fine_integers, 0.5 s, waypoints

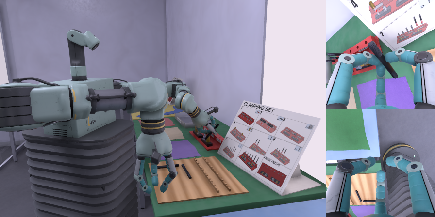R 481 -302 160, 1 0 -100, -100 8 -1, 25, tips 0 -21 147, 18 11 147, -18 10 147. L 539 326 124, 48 51 -71, 58 -79 -18, 8, tips 0 18 132, 5 -5 132, -10 -5 131. Base. Camera 707 -835 486, -34 92 -20, 94 34 -3
48118,-30153,15989,-21316,23003,-28,2547,0,-2051,14688,1803,1052,14658,-1808,1031,14664,53917,32581,12380,-24894,-7197,-9176,797,0,1775,13206,541,-468,13193,-985,-502,13090,0,0,0

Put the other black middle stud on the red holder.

48103,-30111,15996,-21319,23008,-40,2588,0,-2061,14688,1868,1045,14655,-1823,1030,14660,53560,52697,14711,-20443,-6550,-16988,0,0,983,12714,189,301,12699,-986,-102,12990,-9,-11,-2
